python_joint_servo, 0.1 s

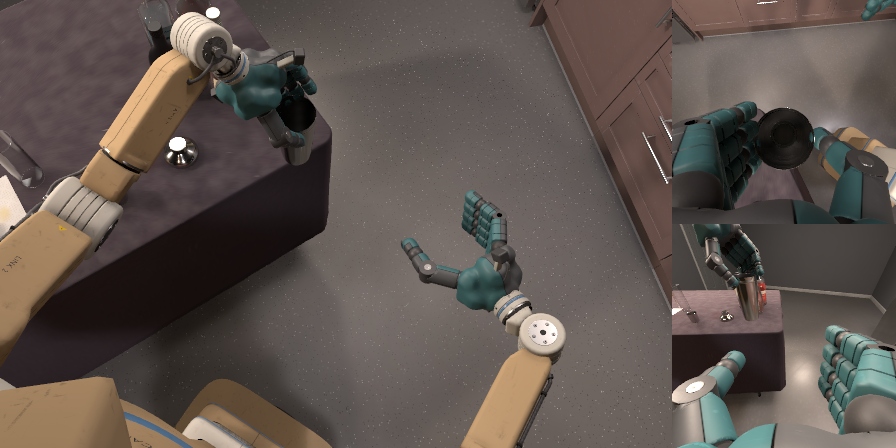R joints 25 20 64 91 -64 7, 661 -141 215, 45 84 -30, 88 -47 0, 114, tips 0 -72 180, 43 68 184, 14 68 184, -14 68 184, -43 68 184. L joints 41 22 73 -136 90 -130, 691 222 266, 32 -39 -86, -77 -64 0, 74, tips 0 52 180, 43 -48 183, 14 -48 183, -14 -48 183, -43 -48 183. Torso joints 747. Camera 202 -123 1225, 33 15 -93, 52 -85 5
right.servo_j([0.439, 0.341, 1.110, 1.581, -1.118, 0.127])
right.gripper.move(0.114)
right.move_thumb(0.000, -0.072, 0.180)
right.move_index(0.043, 0.068, 0.184)
right.move_middle(0.014, 0.068, 0.184)
right.move_ring(-0.014, 0.068, 0.184)
right.move_little(-0.043, 0.068, 0.184)
left.servo_j([0.708, 0.392, 1.278, -2.375, 1.578, -2.273])
left.gripper.move(0.074)
left.move_thumb(0.000, 0.052, 0.180)
left.move_index(0.043, -0.048, 0.183)
left.move_middle(0.014, -0.048, 0.183)
left.move_ring(-0.014, -0.048, 0.183)
left.move_little(-0.043, -0.048, 0.183)
torso.move(0.747)

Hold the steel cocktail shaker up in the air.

right.servo_j([0.442, 0.252, 1.119, 1.510, -1.053, 0.146])
right.gripper.move(0.115)
right.move_index(0.043, 0.069, 0.183)
right.move_middle(0.014, 0.069, 0.183)
right.move_ring(-0.014, 0.069, 0.183)
right.move_little(-0.043, 0.069, 0.183)
left.servo_j([0.764, 0.317, 1.212, -2.429, 1.565, -2.303])
left.gripper.move(0.059)
left.move_thumb(0.000, 0.033, 0.177)
left.move_index(0.043, -0.039, 0.183)
left.move_middle(0.014, -0.039, 0.182)
left.move_ring(-0.014, -0.039, 0.183)
left.move_little(-0.043, -0.039, 0.183)
